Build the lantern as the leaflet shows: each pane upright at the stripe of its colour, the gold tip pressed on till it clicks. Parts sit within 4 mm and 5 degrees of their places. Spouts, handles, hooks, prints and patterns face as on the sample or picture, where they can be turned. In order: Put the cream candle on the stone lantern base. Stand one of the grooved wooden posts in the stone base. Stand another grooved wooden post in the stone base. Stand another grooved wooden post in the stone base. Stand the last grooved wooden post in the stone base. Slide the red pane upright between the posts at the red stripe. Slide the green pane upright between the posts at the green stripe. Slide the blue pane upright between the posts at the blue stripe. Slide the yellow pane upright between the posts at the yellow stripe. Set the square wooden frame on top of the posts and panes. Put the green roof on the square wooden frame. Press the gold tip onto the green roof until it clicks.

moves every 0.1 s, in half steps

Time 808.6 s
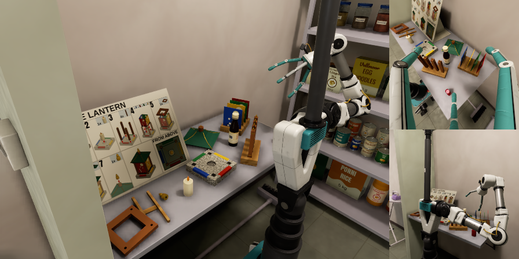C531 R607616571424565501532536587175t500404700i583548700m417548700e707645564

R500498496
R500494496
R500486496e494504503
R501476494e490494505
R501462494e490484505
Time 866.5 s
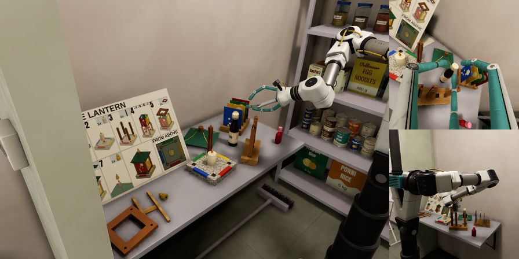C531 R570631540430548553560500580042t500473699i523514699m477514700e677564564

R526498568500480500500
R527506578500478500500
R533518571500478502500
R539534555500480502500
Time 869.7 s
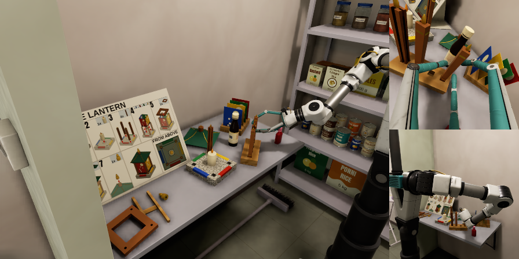C531 R581670553415547525528500596036t500476699i521513699m479512700e710586564

Rt500505500i497498500m504498500
Rt500505500i497498500m504498500
Rt500505500i497498500m504498500
Rt500505500i497498500m504498500
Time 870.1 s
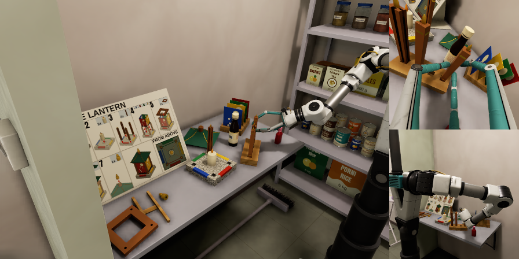C531 R581670553415547525528500596026t500482700i518511699m484510700e710586564

Rt500499500i497498501m504497500
Rt500502499i498499499m503498499
Rt500507497i494496497m506495497
Rt500511497i492495497m508495497
hold
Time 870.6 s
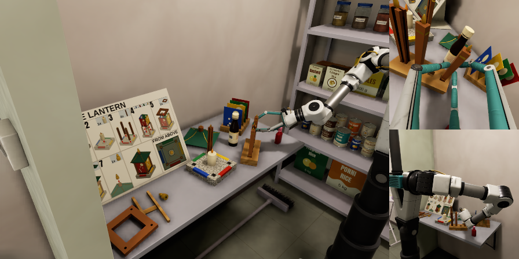C531 R581670553415547525528500596020t500483699i514510698m487509699e710586564

Ri496494499m505494498
Rt500507498m504493498
Ri498493498m503493498
hold
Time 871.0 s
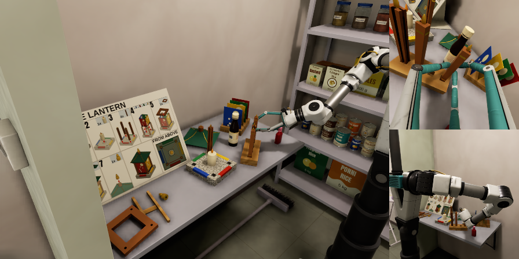C531 R581670553415547525528500596019t500483699i513509698m488509698e710586564

hold
R500480496
R500462496
R498436498i499493499m502493498
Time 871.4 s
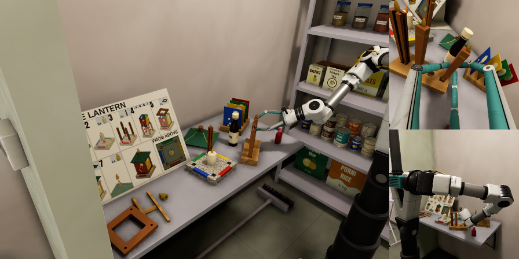C531 R581668553415547525528500596019t500482699i513509698m488508698e710585564

R496420500e517446507
R492402505500504500500
R488394505500506500500
R484402499500508500500t500509497m501493499
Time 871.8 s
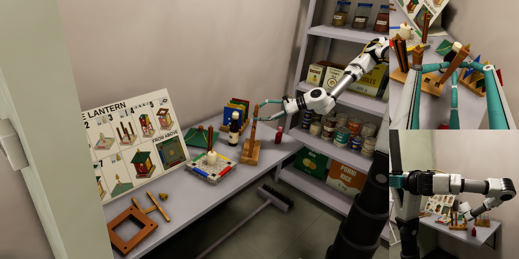C531 R580653554416547526530500595019t500482699i514508698m489508698e712575566

R481418488500508500500t500509498i494497498m506495498
R471436472500510500500
R460448455500510500500
R446458437500512500500i497494499
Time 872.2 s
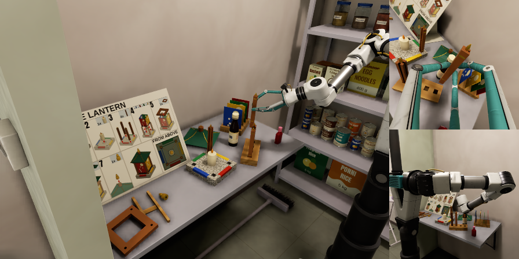C531 R576641551417547531535500594018t500483699i511509698m490509698e706567566

R436466419500514500500
R427476404500514500500
R424484392500516500500i496496498
R422492389500516500500
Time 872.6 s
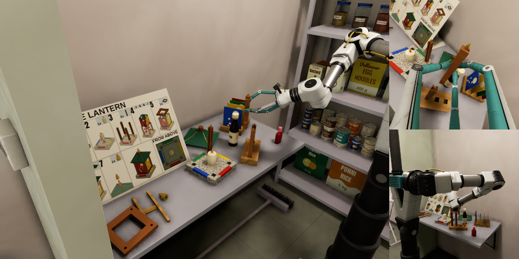C531 R564636537420547537542501591018t500483699i512509698m490509698e683566565

R423498387500516502500
R425504386500516502500
R427510386500516502500
R427516388500518500500
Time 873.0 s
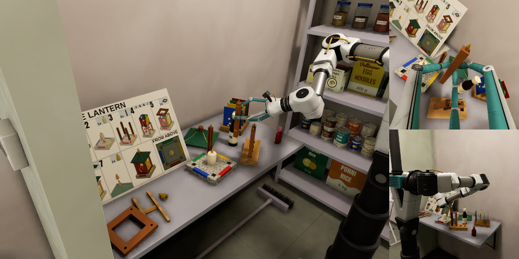C531 R551637519424547544551501586017t500483699i511509698m490509698e655572555

R428524390500516500500
R432534398500516500500
R437544405500514500500
R440556413500514500500
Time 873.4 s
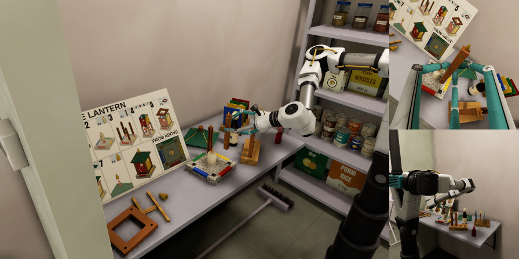C531 R539643502429547552559501581017t500483699i511509698m490509698e633581539

R442566419500514502500
R449572428
R456570440500506502500
R472558460500502500500
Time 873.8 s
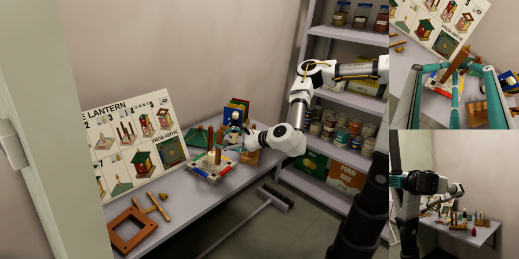C531 R530655489432546557564501576017t500483699i511509698m490509698e622591522

R486544479
R495526492
hold
hold
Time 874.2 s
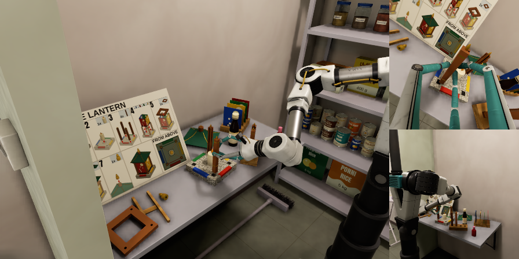C531 R528661487432547557565501576017t500483699i511509698m490509698e621595518

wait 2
R502496498
R500500496498498500500i498495499
R497504494496492500500
R495506494496490500500
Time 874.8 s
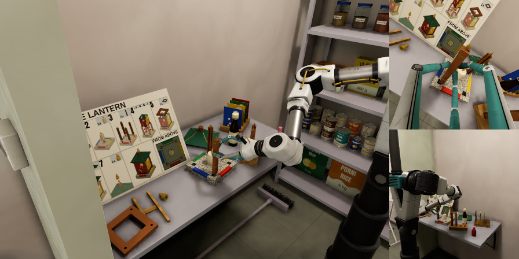C531 R527662486431547554563502578017t500483699i511509698m490509698e621595519

hold
R500502496
R500500496
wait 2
R500500498
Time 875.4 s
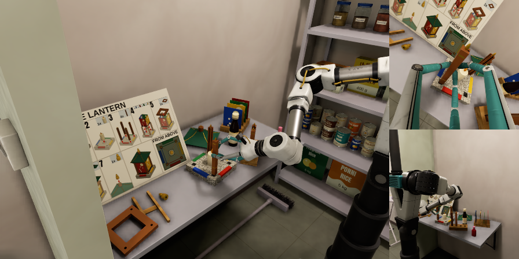C531 R527662486430548552561503579017t500483699i511509698m490509698e622594520

R500504498
R500506498
R500506498500500502500
R500506498
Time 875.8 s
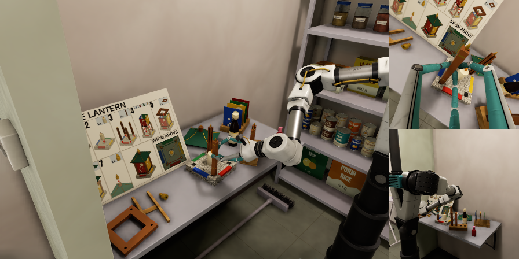C531 R527664486429548552561503579017t500483699i511509698m490509698e622595520

R500506498i497496498
R500504496
R500504496
R500504496
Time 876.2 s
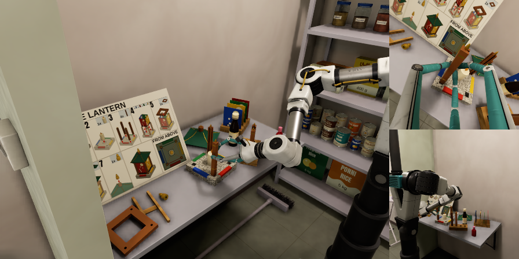C531 R526664486429547553561504579017t500483699i511509697m491509698e622596519

R500506498
R502508498
R502510498
R502510498
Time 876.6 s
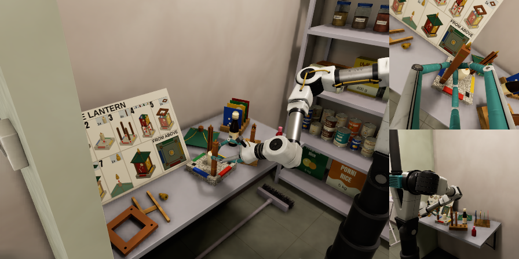C531 R526665486429547553561504579016t500483699i511509697m493509697e622596519

R500512498m500494499
R500516498
R500498498i497495499m497494500
hold
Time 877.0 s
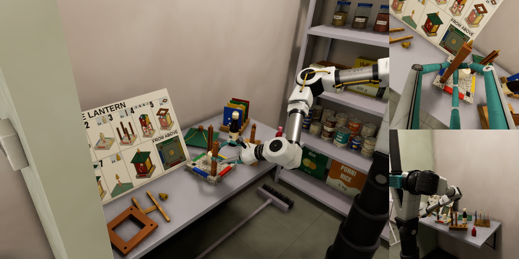C531 R527666486429547552561504579015t500482699i510509697m494508697e622597519

hold
R500496498i500495499
hold
hold
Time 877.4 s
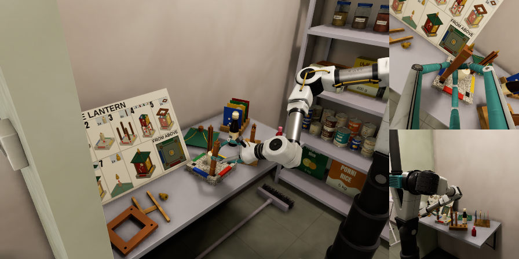C531 R526666486429547552561504579015t500482699i509509697m493508697e622596519

R495490494501498490500t500509497i501494500m499494500
R491482491502498482500
R491482489
R495488490501498490500
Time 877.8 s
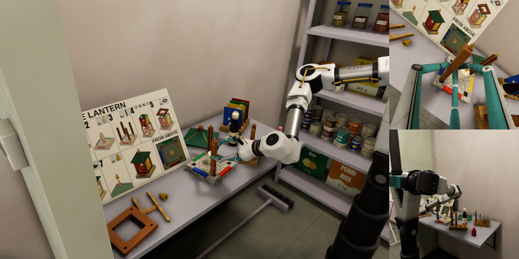C531 R525664485433552552560498580015t500482699i509508697m493508697e621593518

Ri501494499m497494500
hold
hold
hold
R500500500498502500500
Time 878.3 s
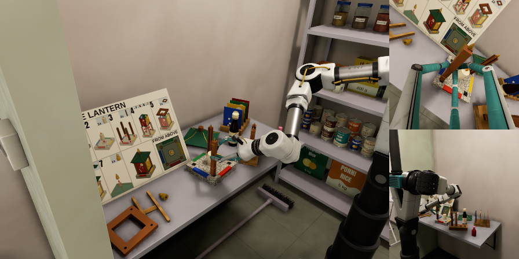C531 R525664485433553552560497580015t500482699i509508697m493508697e621593518

R500500500498502498500
hold
Ri502493499m496494500
hold
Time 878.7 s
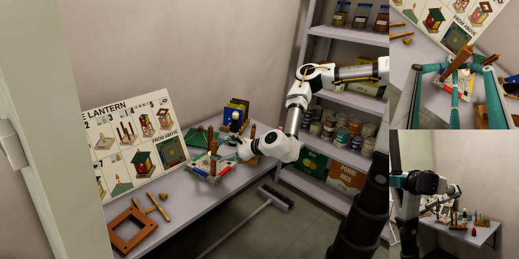C531 R525664485434554552560498580015t500482699i510508697m492507698e621593518

hold
R502498500
R502500502498502500500
hold
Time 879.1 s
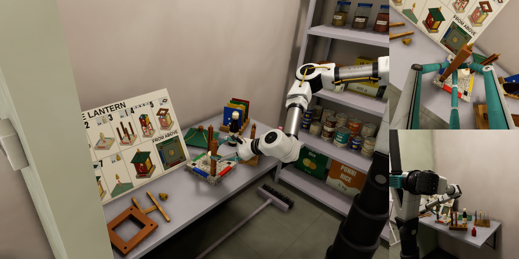C531 R526664486434554552561498579015t500481699i510508697m492507698e621593519

hold
R502498498
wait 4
R502502500
R502506500498500500500
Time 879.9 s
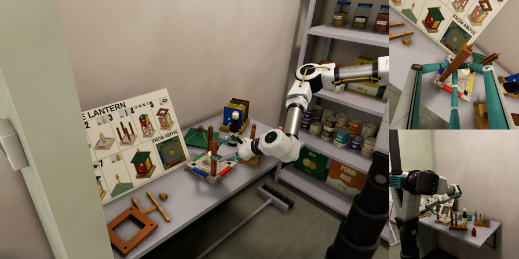C531 R526664486434555552561499579015t500481699i510508697m492507698e621593519

R502508500
R502506498
R502506498
R502506498
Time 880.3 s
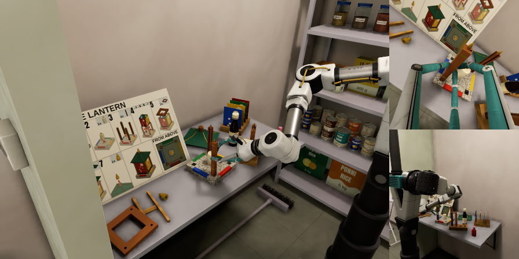C531 R526666486434555551561499579015t500481699i510508697m492507698e621594519

R500506498
R500506498
R500508496
R502510496
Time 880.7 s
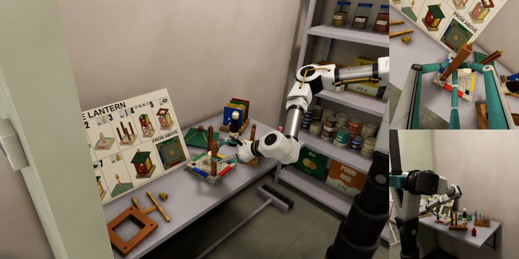C531 R526667486434555551561499579016t500481699i511507697m492507698e621594519

R500512498
R500514498500500500500
R500498498
Ri497497499m503496498
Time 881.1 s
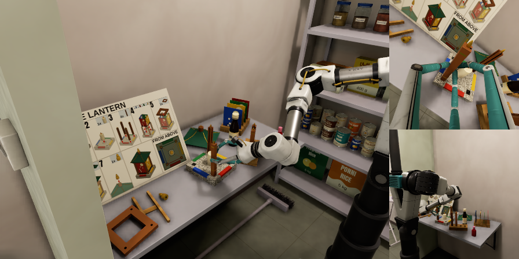C531 R526668486434555551561500579016t500481699i511507697m491507698e621595518

hold
hold
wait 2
R502502500t500512497i494493498m506492497
R502508500t500523491i480485490m520484489
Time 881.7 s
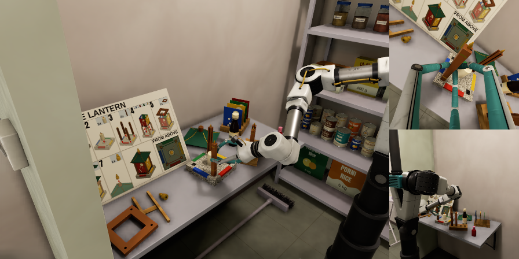C531 R526668486434555551561500579015t500482699i510508697m492508697e621595519

R502514500500500502500t500536484i466477480m534476479
R502518498t500538483i469476480m533475479
R504522498498500500500i470475481m530474480
R504524498t500536484i470474480m531475479
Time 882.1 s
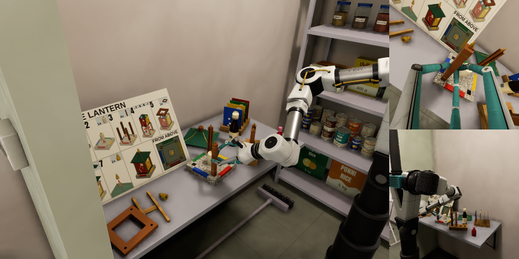C531 R526669486433554551561501579010t500484698i505508695m498508695e622596518

R504524500
R502524500500502500500
R502524500i471473480
R502524500
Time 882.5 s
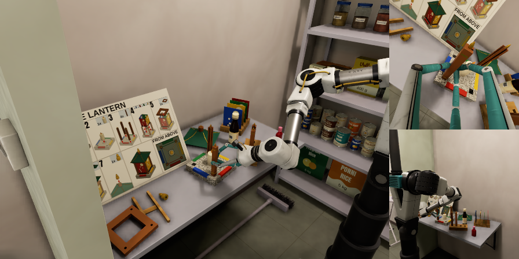C531 R526672486433554551562502579010t500484698i506508695m498508695e622598518

R504524500
R504526500500500498500
hold
Ri466477480
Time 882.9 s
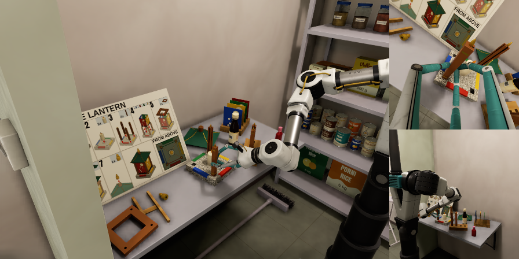C531 R526674486433553552562502578011t500483698i508507696m501508694e622599517

R502520498
hold
hold
R502506500m527476481
R502496500
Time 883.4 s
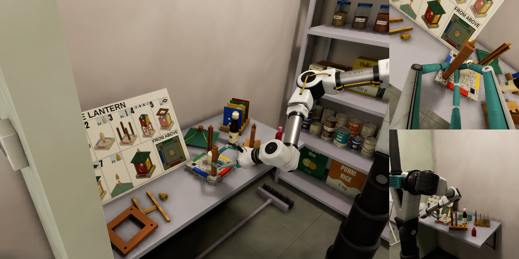C531 R526674486433553551562502578011t500484698i507508696m501508694e622599517

R502494500
Rt500528489i474482486m522482487
Rt500510497i491494496m508493496
Rt500499500i501500500m501500500
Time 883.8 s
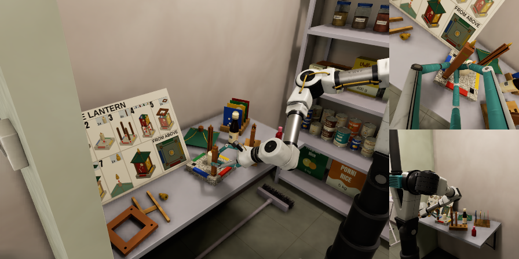C531 R526673486433554551562502579012t500483698i507508696m499508695e622598518

Rt500499500i501500500m500501499
R502498498500500500500t500499500i502500500m500501499
Rt500499499i501500500m499501499
Rt500495500i505502501m493503501
Rt500490500i511504502m484505503
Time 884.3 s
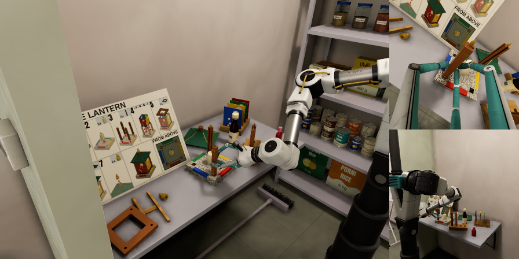C531 R527673486433554551562502579022t500477698i513510697m494511695e622598518

Rt500492501i512504502m483503504
Rt500498501m488502503
Ri504501501m494500502
Rm497500501
Rm498500500
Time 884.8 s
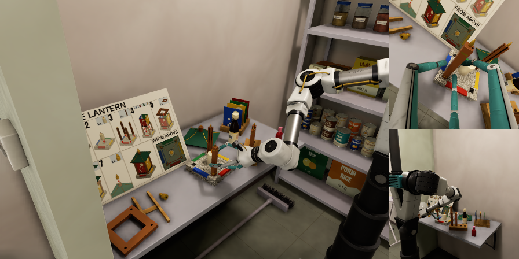C531 R527673486433554551562502579041t500473699i523514699m477514699e622598518

hold
Rm499500500
hold
R502496498
R509486491
R520468482
R530446475
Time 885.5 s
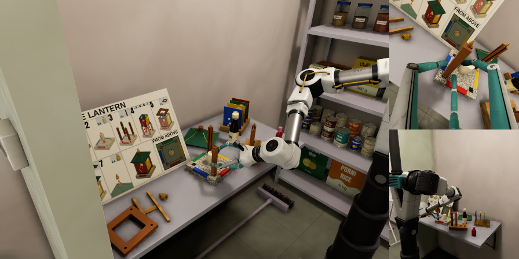C531 R528671485433554551562502579042t500473699i523514699m477514700e622598518

R535424471
R528406475
R519394484
R507384491
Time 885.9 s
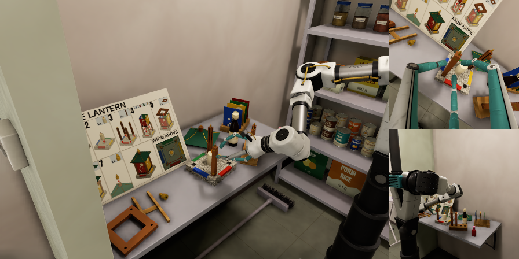C531 R533657481433554551562502579042t500473699i523514699m477514700e622591521

R502380496
R500382496e497448514
R500392498e495436511
R502414498e495426509
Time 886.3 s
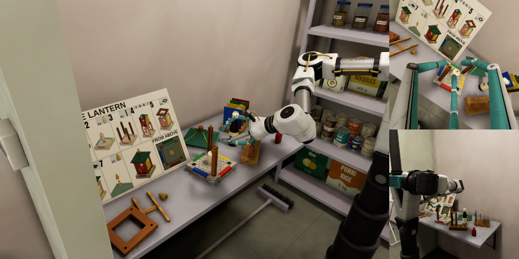C531 R533637481433555551562502579042t500473699i523514699m477514700e621581524

R500438498e492436501
R502466496
R500486496
hold
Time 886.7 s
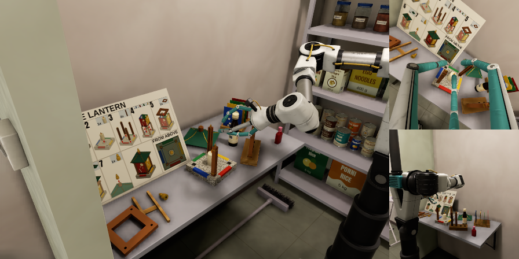C531 R533629481433554551562502579042t500473699i523514699m477514700e620572524

hold
hold
B501501500
B508505500
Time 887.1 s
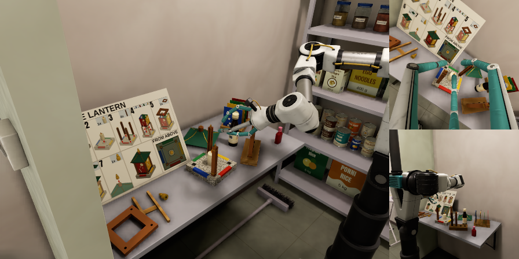C531 R533629481433554551562502579042t500473699i523514699m477514700e620572524

B521512500
B535519500
B544525500
B546526500
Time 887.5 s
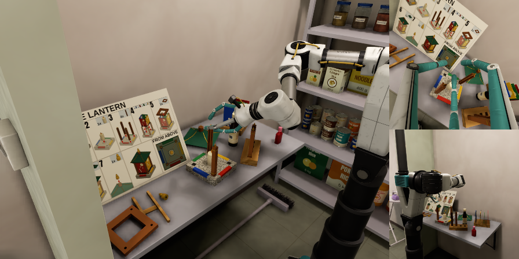C531 R517629487433554551562502579042t500473699i523514699m477514700e607573528

B540523500
B528515500
B513506500
hold
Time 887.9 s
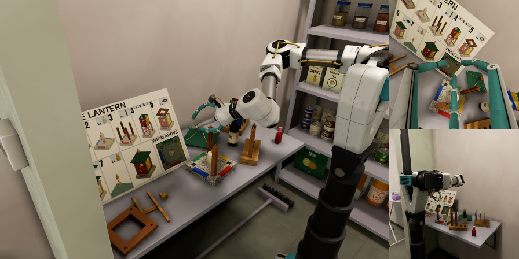C531 R504630489434555551562501579042t500473699i523514699m477514700e593572533

hold
hold
hold
hold
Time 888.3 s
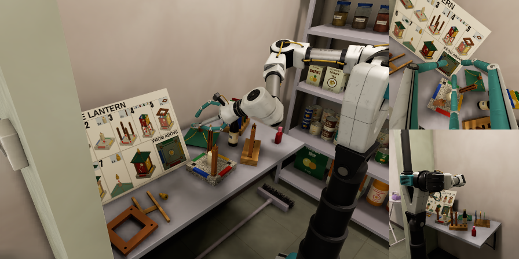C531 R507629491433554551562502579042t500473699i523514699m477514700e595572534

hold
hold
hold
hold
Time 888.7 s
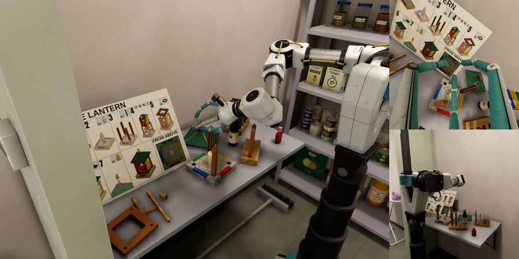C531 R507629490433554551562502579042t500473699i523514699m477514700e594572533

hold
hold
R517500507498502500500m501500500e507486511
R534502519494508499500t500510498i489493497m512493497e512468519
R553504531486516495500t500502500i499499500m502499500e517462529
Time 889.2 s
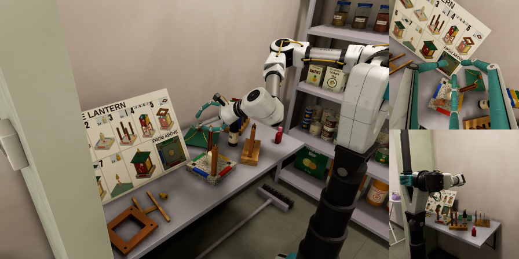C531 R509630492434555551563503578035t500476699i521512698m480512699e595570535

R559504535477524492500t500506499i493496499m507495498e521462532
R560504537473530490500t500498501i503502502m496502501e525476536
R557502535471532491500e529478535
R555504535471534491500e529478535
